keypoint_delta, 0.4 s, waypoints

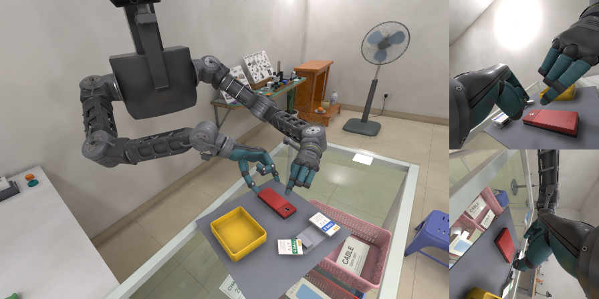R 80 408 456, 41 64 -65, 84 0 54, 40, tips 15 9 124, 15 84 125, 6 44 75, -10 40 66. L 135 408 416, -50 65 -58, 13 71 69, 0, tips 21 -44 80, 17 -47 124, 6 -44 74, -10 -40 66. Base. Camera 475, -5 53 85, 100 10 0

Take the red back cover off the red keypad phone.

R523554481496501498504501502t500500500i500500500m501500500r500500499 L494553498500501501499495495t500500500i500498501m500500500r500500500
